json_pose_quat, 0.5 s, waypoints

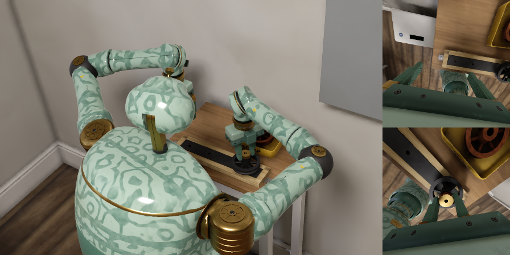R 466 27 87, 0 0 -100, 94 -35 0, 34. L 435 287 153, -1 0 -100, 13 -99 0, 110. Base. Camera -486 -813 1294, 50 57 -65, 69 -71 -9
{"right": {"position": [0.466, 0.027, 0.087], "rotation": [0.001, 0.823, 0.569, 0.000], "gripper": 0.034}, "left": {"position": [0.435, 0.287, 0.153], "rotation": [0.002, 0.998, 0.064, -0.003], "gripper": 0.110}, "base": [0.000, 0.000, 0.000]}

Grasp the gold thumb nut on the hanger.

{"right": {"position": [0.466, 0.027, 0.086], "rotation": [0.001, 0.742, 0.671, -0.001], "gripper": 0.042}}
